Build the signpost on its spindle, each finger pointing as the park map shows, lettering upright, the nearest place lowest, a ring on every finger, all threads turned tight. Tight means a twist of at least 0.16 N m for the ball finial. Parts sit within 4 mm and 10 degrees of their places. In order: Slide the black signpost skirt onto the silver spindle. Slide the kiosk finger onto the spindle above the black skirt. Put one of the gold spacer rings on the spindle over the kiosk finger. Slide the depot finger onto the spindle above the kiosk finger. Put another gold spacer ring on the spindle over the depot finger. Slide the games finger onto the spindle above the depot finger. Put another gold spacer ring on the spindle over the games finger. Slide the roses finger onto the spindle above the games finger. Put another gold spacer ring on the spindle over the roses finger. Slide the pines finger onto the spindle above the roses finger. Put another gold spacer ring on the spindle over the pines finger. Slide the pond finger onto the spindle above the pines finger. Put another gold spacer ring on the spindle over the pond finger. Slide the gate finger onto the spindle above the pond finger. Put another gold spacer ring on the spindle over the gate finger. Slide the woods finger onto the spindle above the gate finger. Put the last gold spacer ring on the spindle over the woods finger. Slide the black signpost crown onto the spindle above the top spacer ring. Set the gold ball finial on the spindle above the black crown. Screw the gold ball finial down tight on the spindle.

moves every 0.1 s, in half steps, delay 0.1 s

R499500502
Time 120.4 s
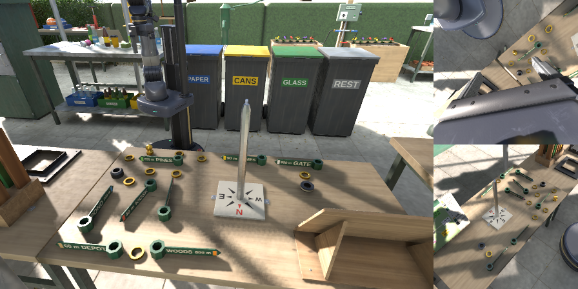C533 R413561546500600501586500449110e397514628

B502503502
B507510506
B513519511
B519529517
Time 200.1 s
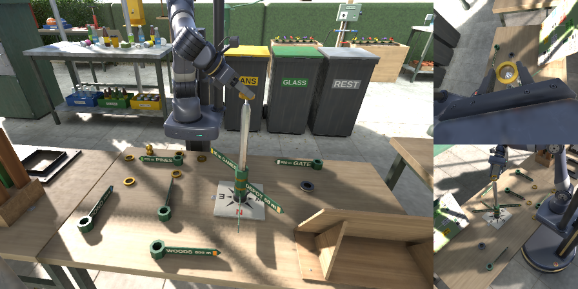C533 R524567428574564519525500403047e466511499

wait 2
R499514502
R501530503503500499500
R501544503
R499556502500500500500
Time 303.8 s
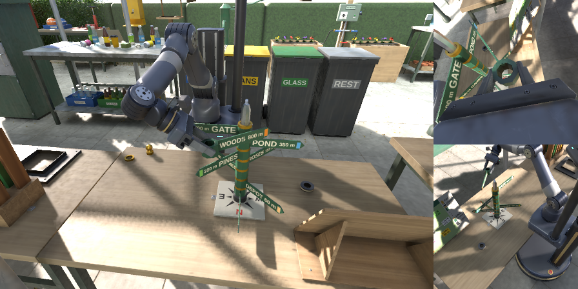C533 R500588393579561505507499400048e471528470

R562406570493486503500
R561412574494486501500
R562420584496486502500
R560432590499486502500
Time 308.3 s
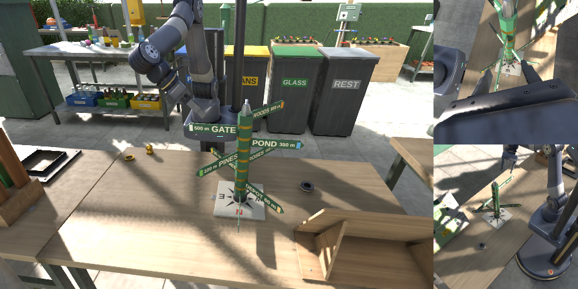C533 R480586429561579510532487406065e472511498

R382564544496478528500
R384566552499474526500
R389568558503468524500
R391570559506466523500
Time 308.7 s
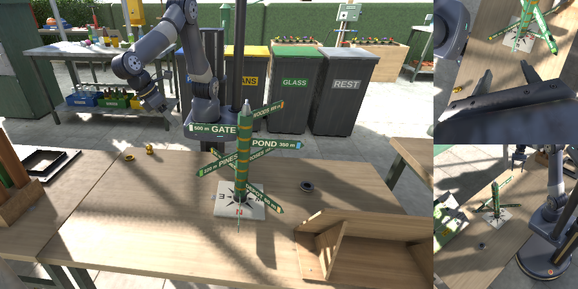C533 R455600439543588519551493414065e466513496

R393570563508464520500
R395570567513460516500
R401570569516458513500
R403574570516456508500
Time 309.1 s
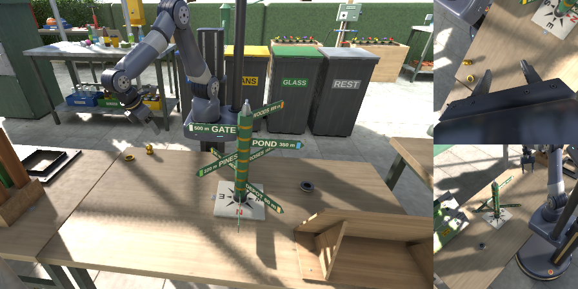C533 R432615453525590536573507432065e458517492

R405576571518456505500
R409576572519456503500
R412578574522454500500
R417580574522456496500
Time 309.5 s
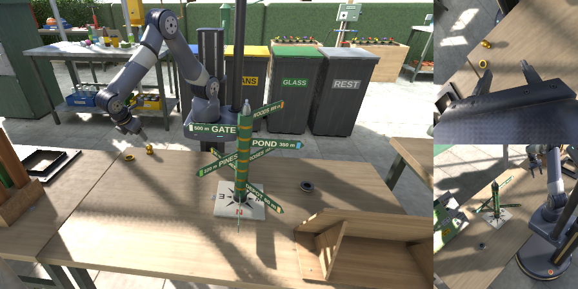C533 R412631468509584554591515461065e447525486

R419584576523456494500
R423584576523454491500
R429588575522454488500
R435588572522456488500
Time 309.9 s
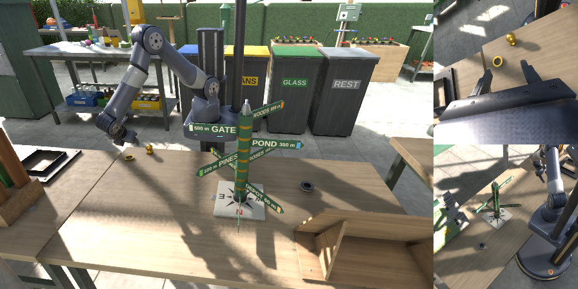C533 R395649485495574568599512494065e434538481

R444584566521458487500
R457574558518464488500
R471556541512474489500
R484534523507484493500
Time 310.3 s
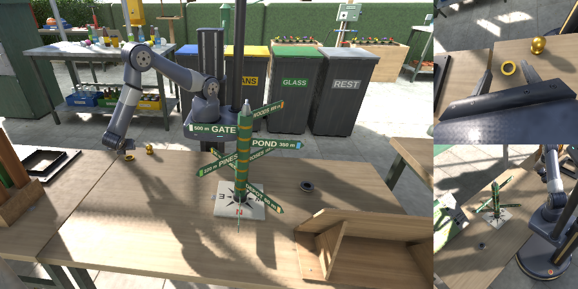C533 R385665497484565574598501520065e424551479

R495516511504490498500
hold
R502500501
hold
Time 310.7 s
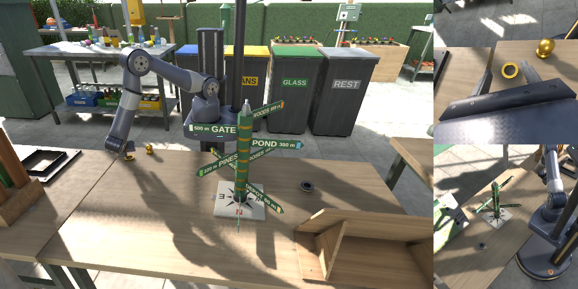C533 R384667498481564574597500524065e423553478

hold
hold
hold
R503500499
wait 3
R498506518
R495516533498500499500
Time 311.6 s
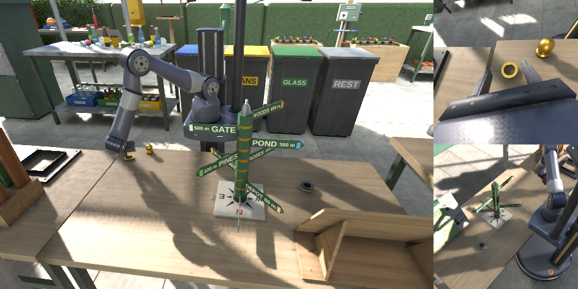C533 R384668499481564574597500524065e423553479

R497542529
R499562519
R499556509
R501538503
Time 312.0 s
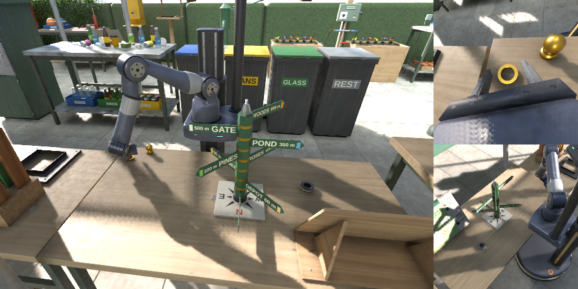C533 R384679504482565574597499524065e418561479

R500518500
hold
hold
R502500501500500500472
hold
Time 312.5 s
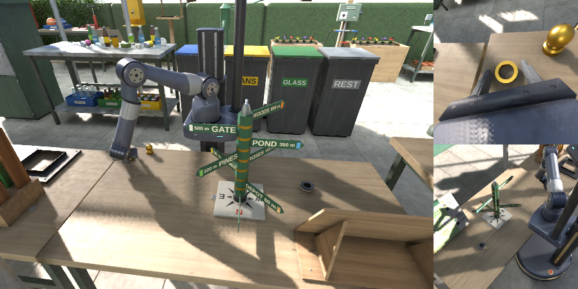C533 R384681504482565574597500524065e417563478

hold
hold
hold
hold
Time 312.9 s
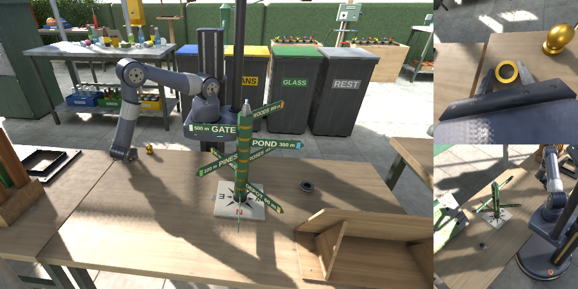C533 R384681504482565574597500524049e417563478

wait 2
R502480501
R503458499
R506428494502498501500
R512404486507494500500
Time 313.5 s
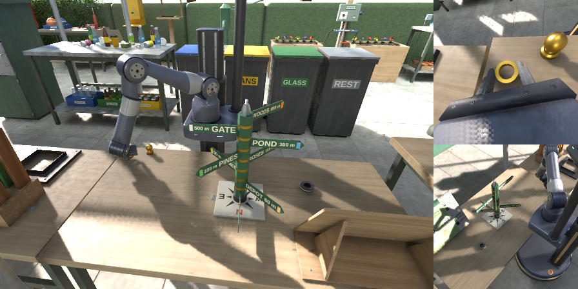C533 R384673504481564574597500525049e420556480

R525390469512490501500
R539390456513486502500
R545392446513484502500
R549398441513482502500
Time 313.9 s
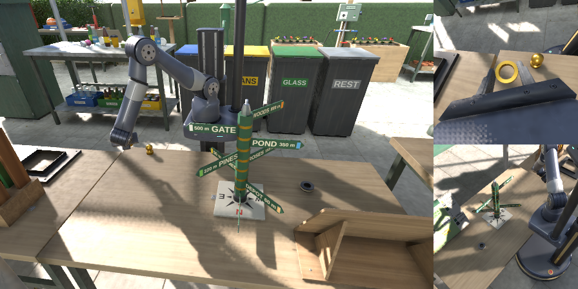C533 R391649494473558577594498535049e435540478

R552402436513478502500
R557408432511476502500
R561414430506474502500
R563418427503474502500
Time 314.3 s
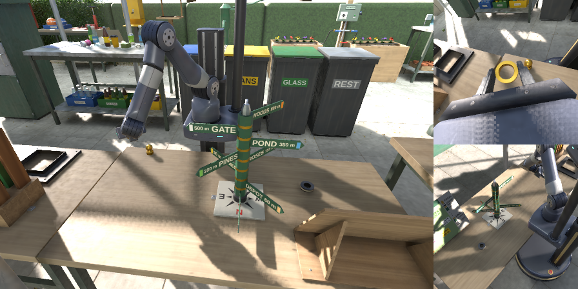C533 R403629479458552574586496551049e453528477

R567422424503472502500
R570426424502470501500
R574430424499470502500
R576434426497470501500
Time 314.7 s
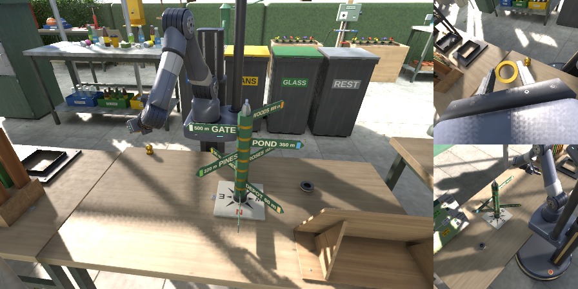C533 R419612462441550563572497569049e470520480

R579436428496468499500
R584438431494466498500
R589438434494466498500
R591440438494466498500
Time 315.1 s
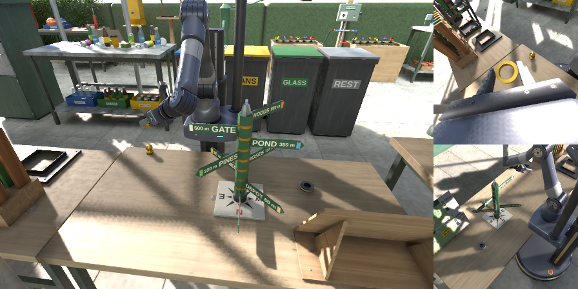C533 R438598447428553544552500585049e483515487

R593440444493466496500
R598440447493464496500
R600442454494462494500
R607444458494462494500
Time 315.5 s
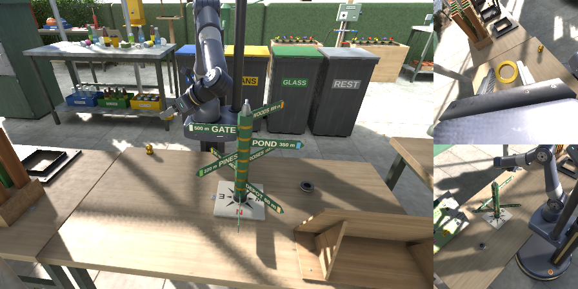C533 R460585435420557521527502596049e492511495

R610444465494462494500
R611446470496460492500
R614448477496458492500
R615452483497458493500
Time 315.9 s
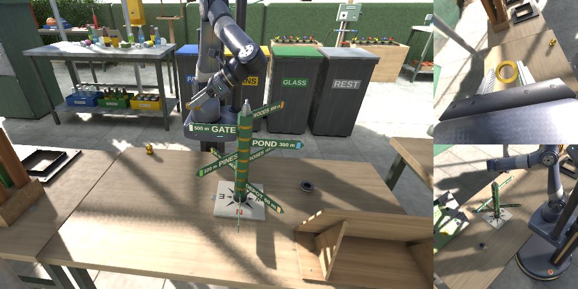C533 R485574428421561494497505600049e497509504

R619458488502456494500
R621464494503454495500
R611478499504456498500
R599490503507460500500
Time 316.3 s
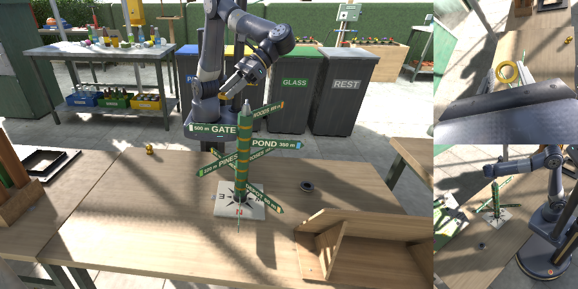C533 R511566427429564470464504593049e502508509

R568500502507472500500
R539504502504484501500
R516504501502492501500
hold
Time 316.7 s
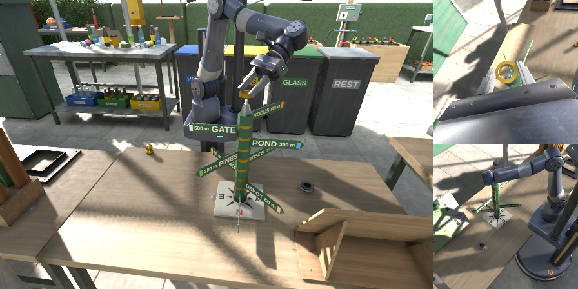C533 R522566427433564462451500587049e505508510

hold
hold
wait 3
R494498501
hold
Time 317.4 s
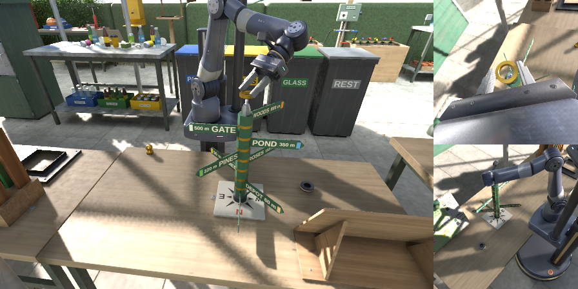C533 R522566427433564462451500587049e505508510

hold
hold
R498516503
R498534503502500501500
R498550503
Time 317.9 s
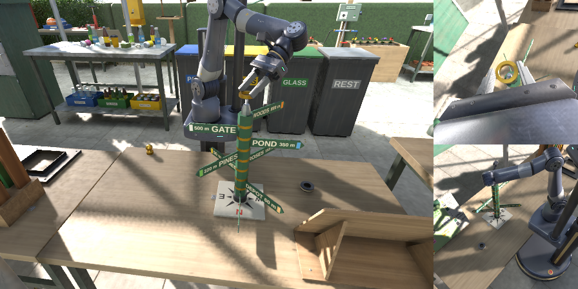C533 R522569427433564462451500587049e505509509

R497560501
R497552501
R497538501501500498515
R499518502
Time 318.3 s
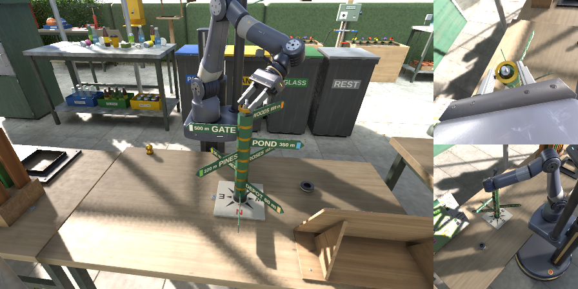C533 R521580427433564463451499587049e508510507

R499506502
hold
hold
hold
R506484506
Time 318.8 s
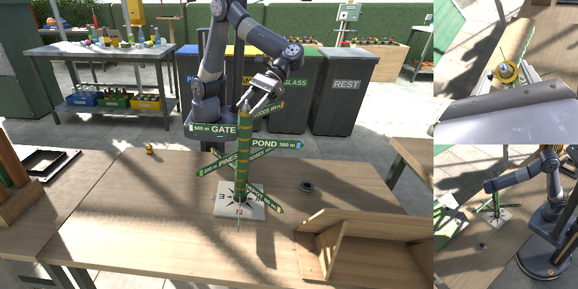C533 R522582427433564463451499587064e508510506

R520468513
R544452527497500501500
R567444533493498500500
R593464523479486498500
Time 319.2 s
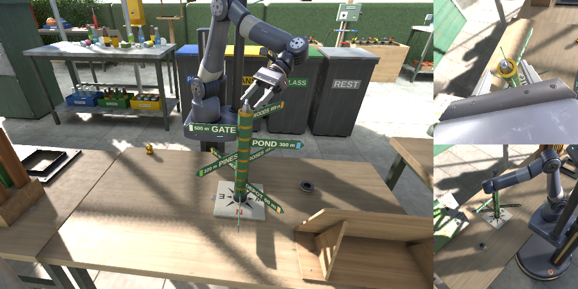C533 R529574431433564462451500587064e510510509

R609494505468476498508
R618526497469468496500
R618550497476464496500
R610570501484464499500
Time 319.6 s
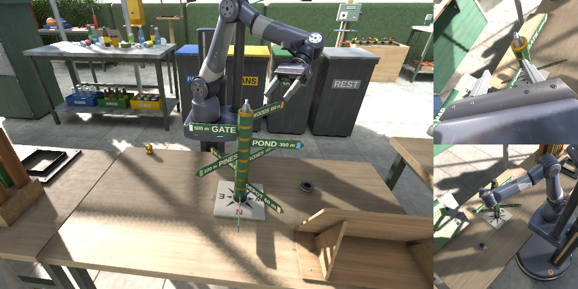C533 R553575433444555438435518574072e520513511

R602582505490462501500
R594594510495462504500
R584598515499464504500
R576608519503466507500
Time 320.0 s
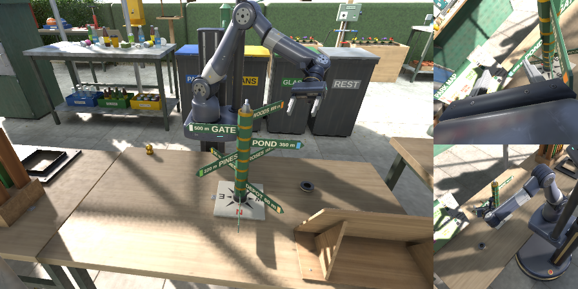C533 R575594434462549421418521553072e533520510

R569612522504466508500
R561618524507468507500
R551618524509470508500
R543622526511470509500
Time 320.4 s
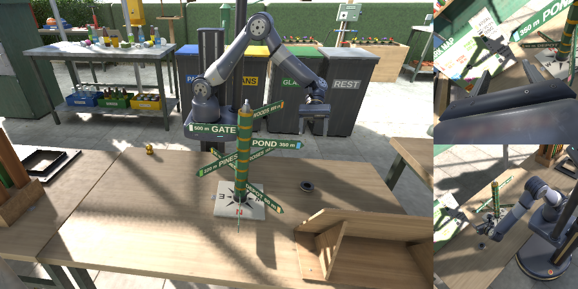C533 R590618439479551416406514532072e546531509

R536624526512472508500
R527626525514474507500
R519628525514476507500
R511616524514478507500
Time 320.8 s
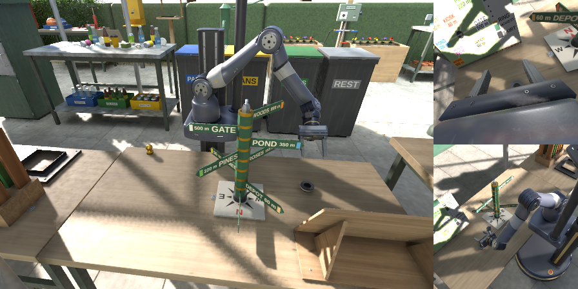C533 R598646445492557418401505513072e557544508

R506600521513482506500
R500568514509488504500
R499544509508494503500
R498518503
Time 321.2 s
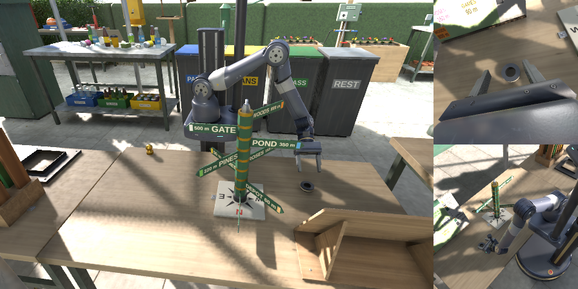C533 R599665449499564423400500502072e562553506

hold
hold
hold
hold
R497504483500498500500
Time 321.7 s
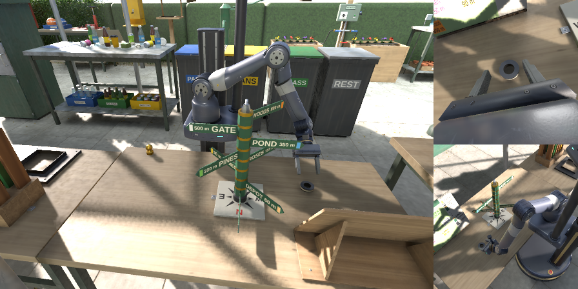C533 R599667449499565424400500502072e562554506

R496516466
R497542469
R499562480
R498558492
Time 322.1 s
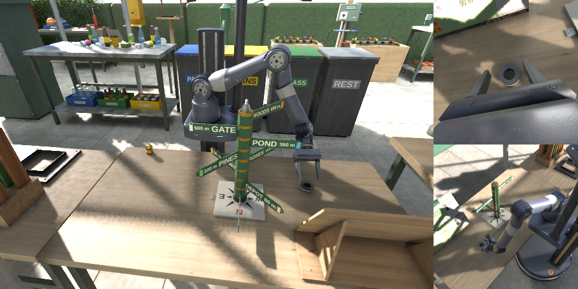C533 R598674443499565424400500501072e564561501

R497538498
R497518501
hold
hold
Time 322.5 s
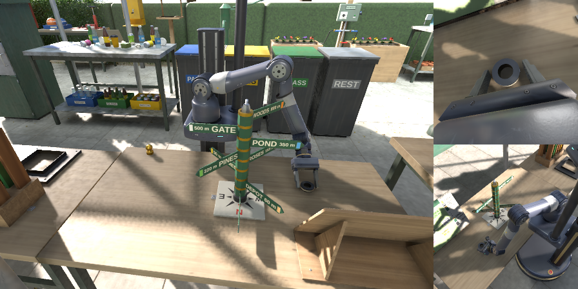C533 R598681443499565424400500501072e566566500

R500498500500500500473
hold
hold
R497498501
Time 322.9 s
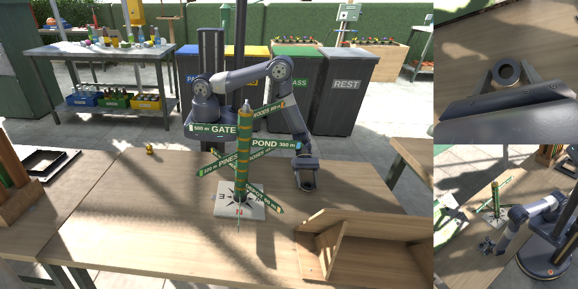C533 R598681443499565424400500501058e566566500

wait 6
R500498500
hold
hold
hold
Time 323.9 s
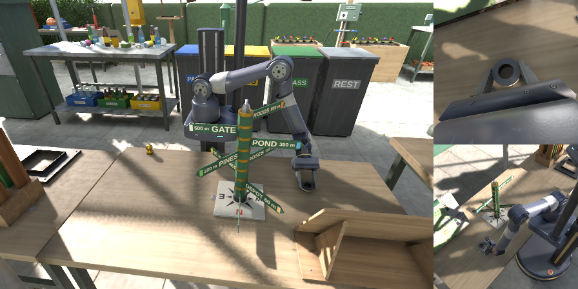C533 R598681443499565424400500501057e565566500

R499480502
R500456500
R502422494498500499500
R503394488496500499500
R504376479490500501500
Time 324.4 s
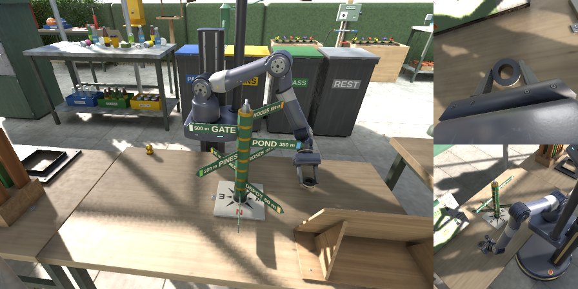C533 R599669442500564423400500501057e561554502

R503372473487500501500
R496370471487502501500
R487370472489502502500
R477372473488502504500
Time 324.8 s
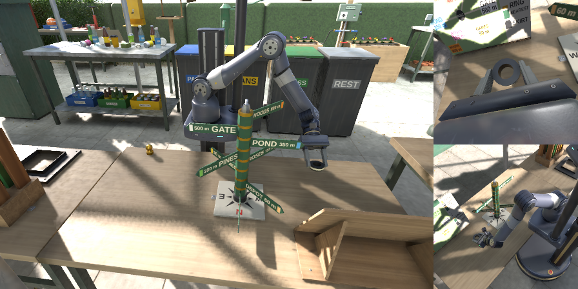C533 R599641436499557418400500501057e550538504

R467374473489504505500
R459378475492504504500
R451378477492504504500
R440384479493504507500
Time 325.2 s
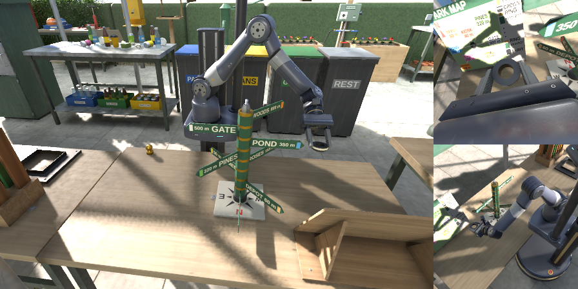C533 R592614430496552414400496503057e536523507

R431388481494506508500
R422392484497506508500
R414402488501506510500
R407408491503504509500
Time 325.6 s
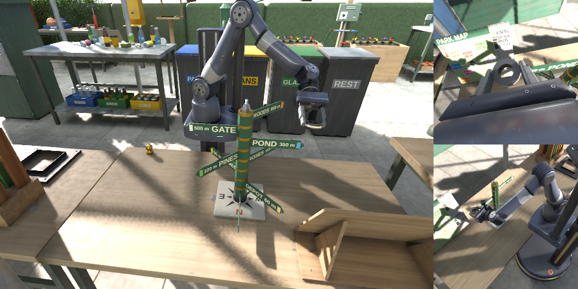C533 R576590426489549413401491507057e519512512

R401414494505502511500
R395424500509500511500
R391436505513496509500
R385448507518492502500
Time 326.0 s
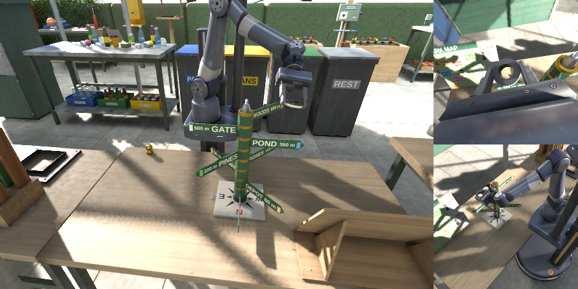C533 R554572425485553416402483506057e498505521

R384460509521488494500
R392478507516492484500
R410492502509500475500
R435500500504504479500
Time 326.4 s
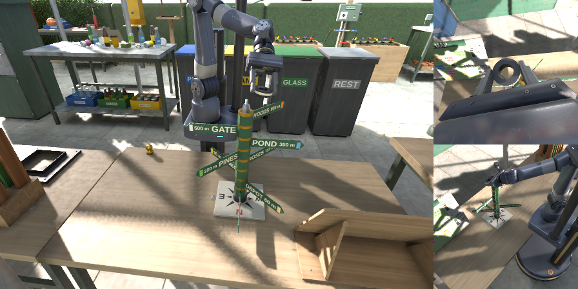C533 R531566427495564423400491498057e481504536

R460502499500506486500
R481502499500504493500
hold
hold
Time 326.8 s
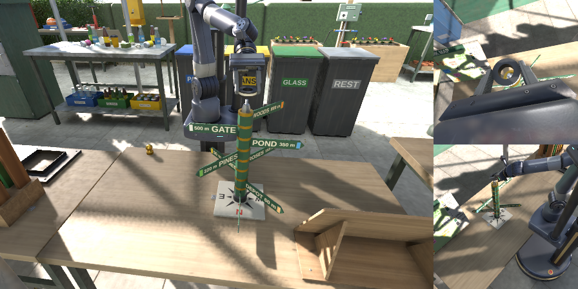C533 R523566426500565424400500501057e479504540

hold
hold
hold
R497500501
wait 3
R498514499
R498530499
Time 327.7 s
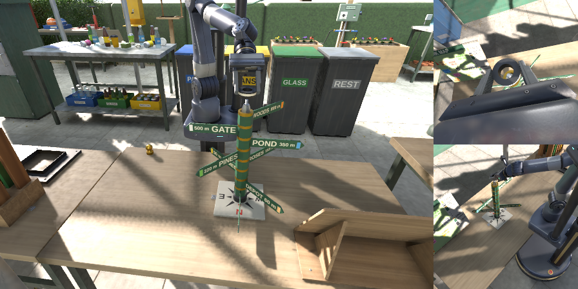C533 R523566426499565424400500501057e480504539

R498544499
R500550500
R499544502
R499532502500500500515
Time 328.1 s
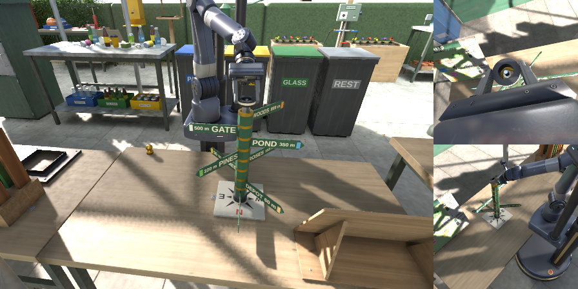C533 R523576426499565424400500501057e482504536

R499516502
hold
hold
hold
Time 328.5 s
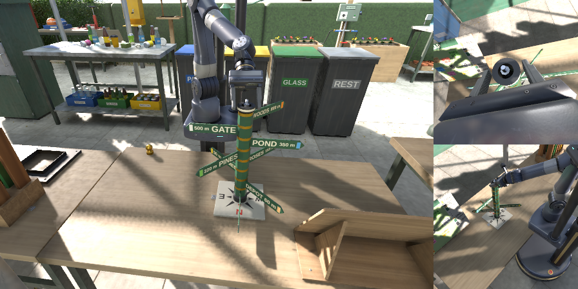C533 R523579426499565424400500501072e482504535

hold
R498484511
R499470523
R499454545
R495450562501502498500
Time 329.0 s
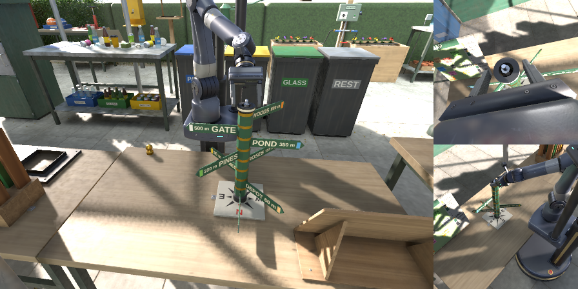C533 R523575430499565424400500501072e478504541

R479472560508508496500
R456502548516514494480
R425534534525524495500
R400556525528532497500
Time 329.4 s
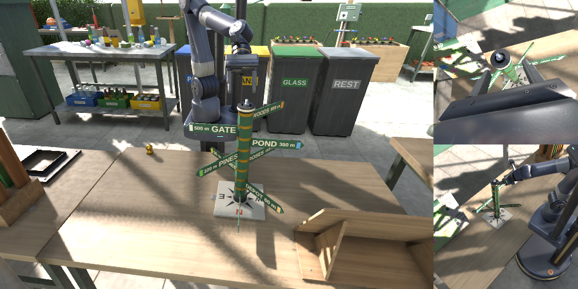C533 R516571442496571429400503509062e472506550

R390568521528536497500
R389568520527538499500
R388570524527540499500
R390570528526542498500
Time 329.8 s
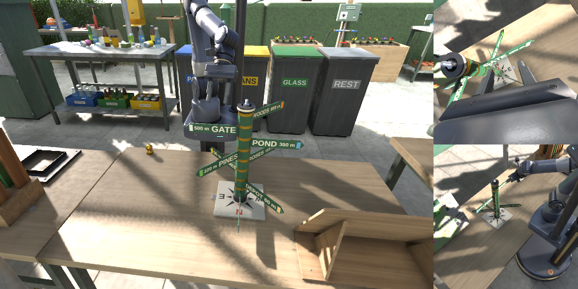C533 R493586447480584449407500536052e479506550

R391568533525542495500
R392568539523544494500
R397568547522544493500
R400568553523544491500
